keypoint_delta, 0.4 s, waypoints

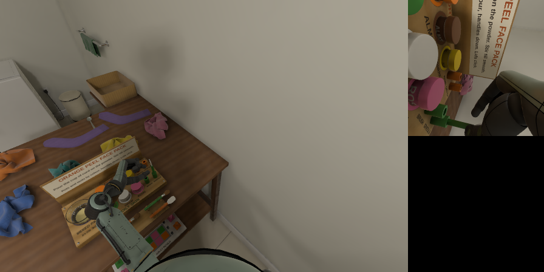R -278 695 492, 68 47 56, -59 -12 80, 6, tips 20 37 148, 21 74 149, 8 52 89, -13 48 79. Base. Head 0 44. Camera 814, 0 70 72, 100 0 0

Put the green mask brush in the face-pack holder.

R523478490472546485477548478t499499501i499503501m500500501r500500501 B500500500
